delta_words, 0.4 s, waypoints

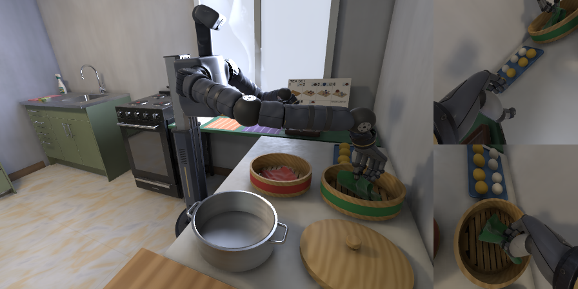R 435 425 631, -18 98 -9, 89 20 41, 0, tips 15 44 122, 21 57 125, 4 56 124, -13 52 121, -27 54 109. L 438 417 1079, 16 98 -13, -75 20 63, 50, tips 15 -14 124, 21 -79 125, 4 -80 125, -13 -80 122, -28 -82 110. Base. Camera 521, -3 39 92, 100 8 0

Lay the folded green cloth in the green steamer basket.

R left 6 down 6 near 2 tipaway 0t502509497i499492497m500499499r500500500l500500500 L right 0 open 1t500500500i500500500m500500500r500500500l500500500
